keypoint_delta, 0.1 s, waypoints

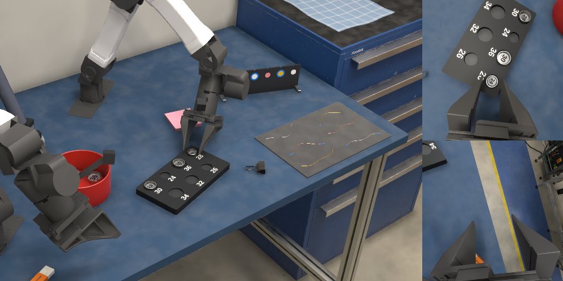R -141 950 998, 56 83 -2, 51 -36 -78, 75. L 20 1050 1394, -16 85 -50, -95 0 30, 38. Camera 1931, 4 59 81, 100 -6 0

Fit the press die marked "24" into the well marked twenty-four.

R500500500 L500499500516501495480501507
